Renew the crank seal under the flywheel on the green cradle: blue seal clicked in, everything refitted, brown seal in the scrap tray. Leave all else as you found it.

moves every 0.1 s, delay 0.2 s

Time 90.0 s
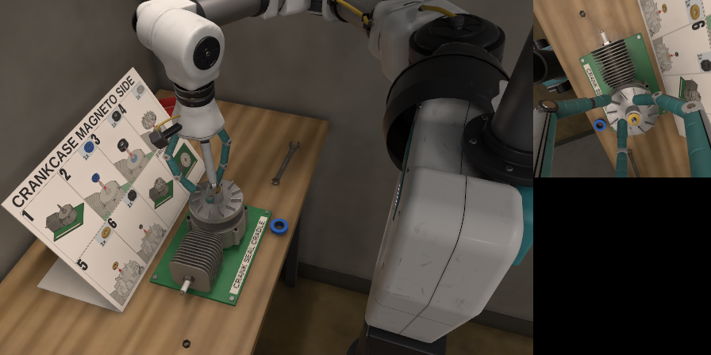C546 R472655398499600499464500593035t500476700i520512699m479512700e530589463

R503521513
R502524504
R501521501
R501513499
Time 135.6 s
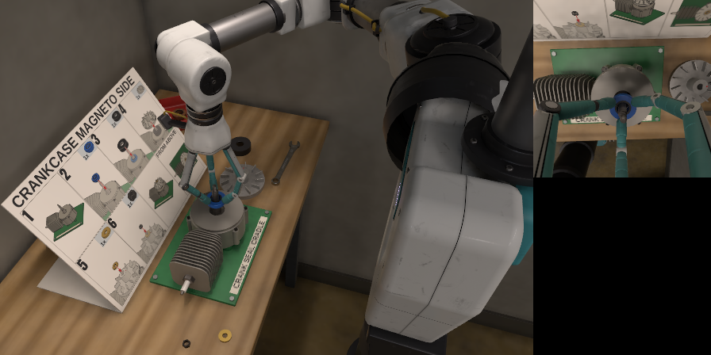C546 R472673404500600501575499566027t500483697i517511698m481510699e536595464

R500505498
R501505499
R501505499
R501505499
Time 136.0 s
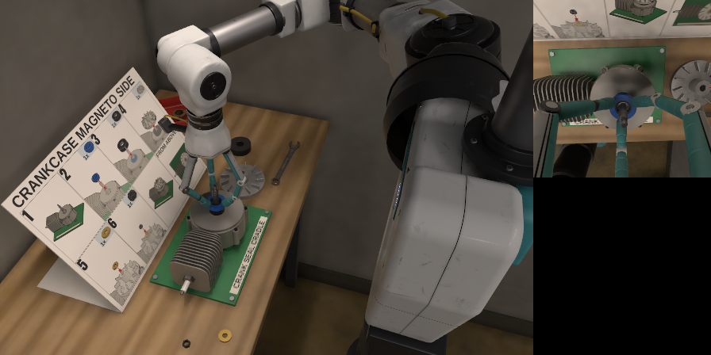C546 R472675403500600501575499566027t500483697i517511698m481510699e536596464

R501505499
R500505498
R500505498
R500504498
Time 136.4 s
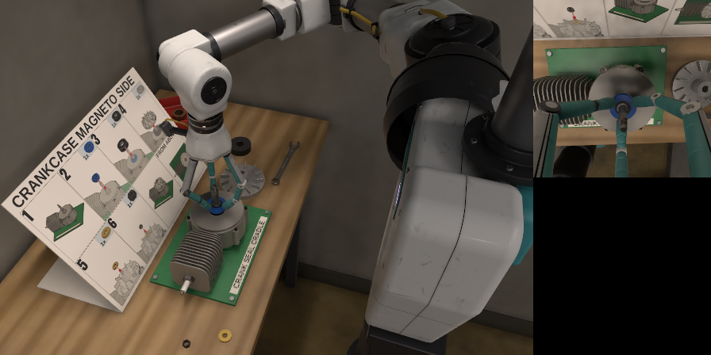C546 R472677404500600501575499566027t500483697i517511698m481510699e536597464

hold
hold
hold
R501501499
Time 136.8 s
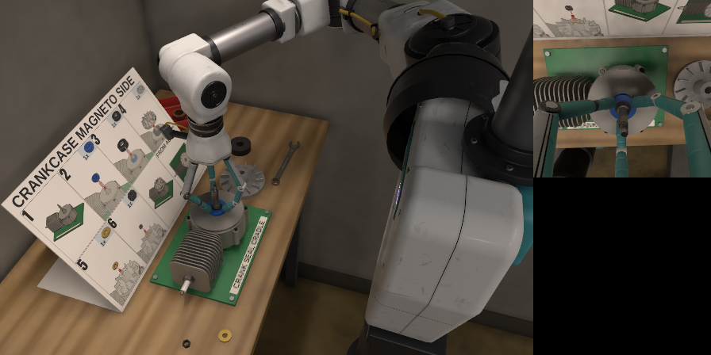C546 R472679403500600501575499566027t500483697i517512698m481510699e536597464

R501503499
R501504499
R501506499
R501508499
R501509499
R500510498
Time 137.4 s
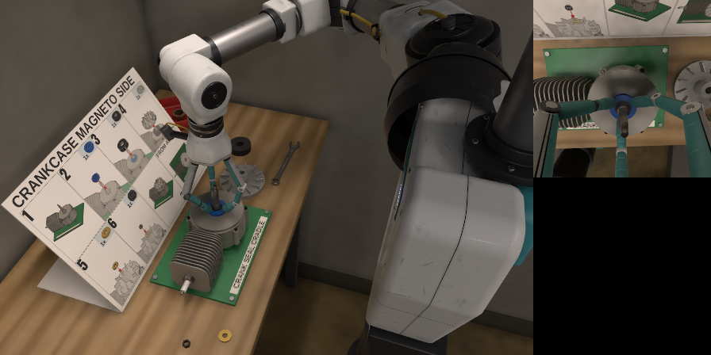C546 R472679403500600501575499566027t500483697i517512698m481510699e536597463

R500512498
hold
R501512499
hold
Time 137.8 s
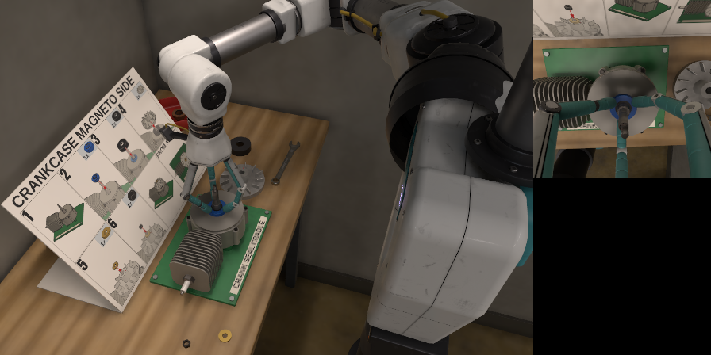C546 R472679403500600501575499566027t500484697i517512698m481511698e535598463

hold
R501510499
R501507499
R501504499
R501502499
R501499499e505495502
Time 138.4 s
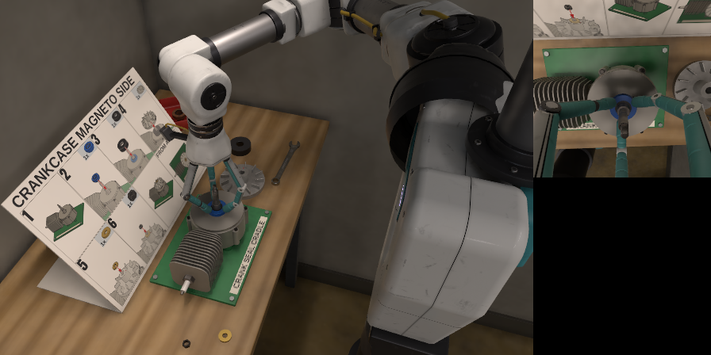C546 R472679403500600501575499566027t500484697i517512698m481510698e535598463

R501497498
hold
R501497498
hold
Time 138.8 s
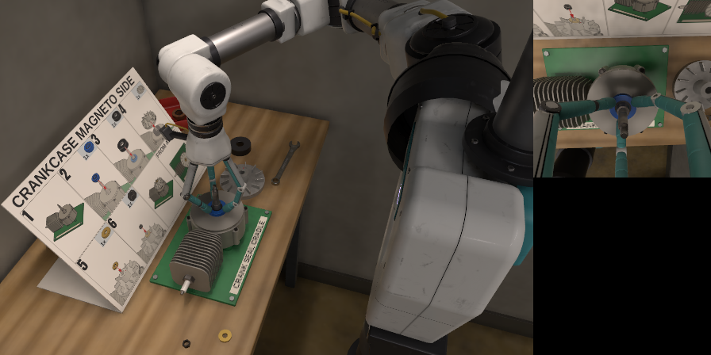C546 R472679404500600501575499566027t500483697i517511698m481510698e535597463

hold
R501498498
Rt500522492i470481486m532483486
Rt500514495i478486491m524488491
R500499498t500499500i495496498m507497498
Rt500488502i507503501m495504501
Rt500486502i509504501m493506501
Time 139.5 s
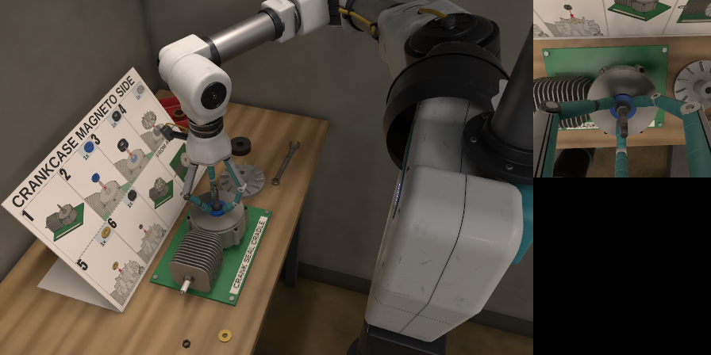C546 R472679404500600501575499566027t500483697i517511698m481510698e535597464

Rt500485502i511505501m492506501
Rt500496501i505502501
Ri501500500m499500500
R501497499t500498500i503502500m497502500
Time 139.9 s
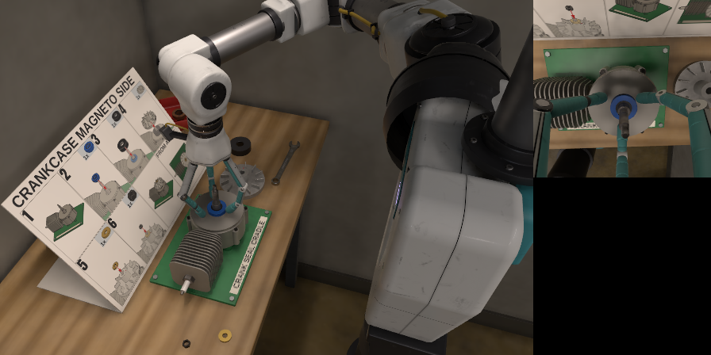C546 R472679403500600501575499566050t500468700i527516700m473516699e535597463

R501485499t500491500i508505500m492504500
R501470499t500490499i509505500m491505500
R501453499
R501444502t500498500
R503449515500501500500
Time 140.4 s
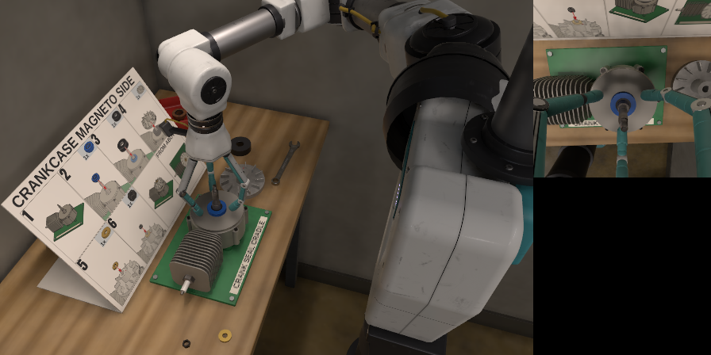C546 R472671403500600501575500566069t500459699i535520700m465520699e536594464

R505460532500502500500
R507476550500504500500
R509488561500505499500
R509496566500505499500
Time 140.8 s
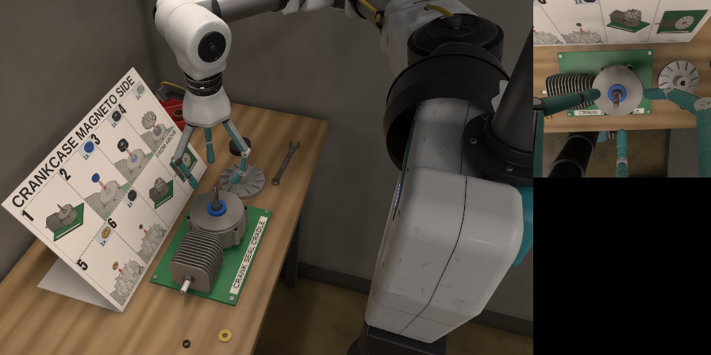C546 R473656413499600501577500564070t500459700i536520700m464520699e543588466

R510499567501505500500
R510499567501505500500
R510499567501505500500
R509500567501505500500
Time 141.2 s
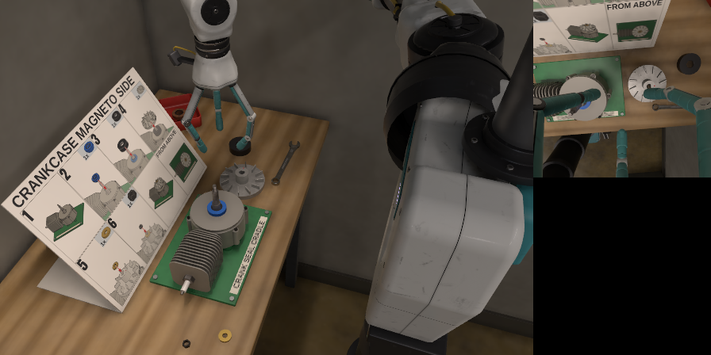C546 R476655436500600501580500559070t500459700i536520700m464520699e559585467

R509503566501505500500
R509512563501505500500
R509523559501505500500
R507539548
